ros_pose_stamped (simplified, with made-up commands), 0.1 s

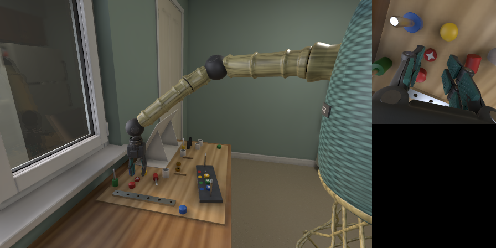R 891 -121 66, -1 0 -100, -92 -40 1, 44. Base. Camera 332 539 563, 39 -88 -28, -91 -41 1
pose: {position: {x: 0.8913, y: -0.1210, z: 0.0659}, orientation: {x: 0.837, y: -0.548, z: -0.004, w: 0.001}}
gripper: {position: 0.0443}
base: {forward: 0.0000, left: 0.0000, turn_left: 0.000}

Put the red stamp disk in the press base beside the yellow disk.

pose: {position: {x: 0.8979, y: -0.1196, z: 0.0557}, orientation: {x: 0.837, y: -0.548, z: 0.001, w: -0.001}}
